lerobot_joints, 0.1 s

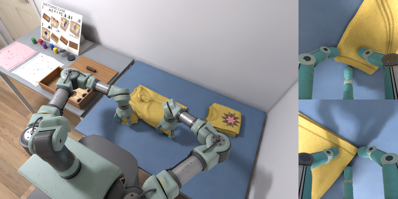R joints 91 31 -104 102 -120 91 43, 491 -138 20, 0 0 -100, -100 -1 0, 41, tips 0 -28 147, 25 14 147, -25 14 146. L joints 84 31 -95 113 -130 102 51, 435 108 19, 0 0 -100, 100 0 0, 41, tips 0 28 147, 25 -14 147, -25 -14 147. Torso joints 302. Base. Camera -24 -304 1016, 53 30 -79, 50 -86 1
{"right_j1.pos": 90.7, "right_j2.pos": 31.5, "right_j3.pos": -103.8, "right_j4.pos": 101.7, "right_j5.pos": -119.6, "right_j6.pos": 91.4, "right_j7.pos": 42.8, "right_grip.pos": 29, "right_thumb_x.pos": 0.0, "right_thumb_y.pos": -28.4, "right_thumb_z.pos": 146.5, "right_index_x.pos": 24.6, "right_index_y.pos": 14.2, "right_index_z.pos": 146.6, "right_middle_x.pos": -24.6, "right_middle_y.pos": 14.3, "right_middle_z.pos": 146.3, "left_j1.pos": 83.6, "left_j2.pos": 31.0, "left_j3.pos": -94.8, "left_j4.pos": 113.1, "left_j5.pos": -130.1, "left_j6.pos": 102.1, "left_j7.pos": 51.2, "left_grip.pos": 29, "left_thumb_x.pos": 0.0, "left_thumb_y.pos": 28.2, "left_thumb_z.pos": 147.0, "left_index_x.pos": 24.6, "left_index_y.pos": -14.0, "left_index_z.pos": 146.5, "left_middle_x.pos": -24.8, "left_middle_y.pos": -14.3, "left_middle_z.pos": 146.7, "t1.pos": 301.8, "forward.pos": 0.0, "left.pos": 0.0, "turn_left.pos": 0.0}

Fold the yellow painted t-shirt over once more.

{"right_j1.pos": 90.4, "right_j2.pos": 31.5, "right_j3.pos": -103.9, "right_j4.pos": 101.6, "right_j5.pos": -119.8, "right_j6.pos": 91.1, "right_j7.pos": 43.0, "right_grip.pos": 29, "right_thumb_x.pos": 0.0, "right_thumb_y.pos": -27.9, "right_thumb_z.pos": 146.5, "right_index_x.pos": 24.2, "right_index_y.pos": 14.1, "right_index_z.pos": 146.7, "right_middle_x.pos": -24.7, "right_middle_y.pos": 14.4, "right_middle_z.pos": 146.3, "left_j1.pos": 83.3, "left_j2.pos": 31.0, "left_j3.pos": -94.9, "left_j4.pos": 113.0, "left_j5.pos": -130.3, "left_j6.pos": 101.8, "left_j7.pos": 51.4, "left_grip.pos": 29, "left_thumb_x.pos": 0.0, "left_thumb_y.pos": 27.7, "left_thumb_z.pos": 146.9, "left_index_x.pos": 24.1, "left_index_y.pos": -13.7, "left_index_z.pos": 146.5, "left_middle_x.pos": -24.9, "left_middle_y.pos": -14.2, "left_middle_z.pos": 146.7, "t1.pos": 301.8, "forward.pos": 0.2, "left.pos": 0.0, "turn_left.pos": 0.0}
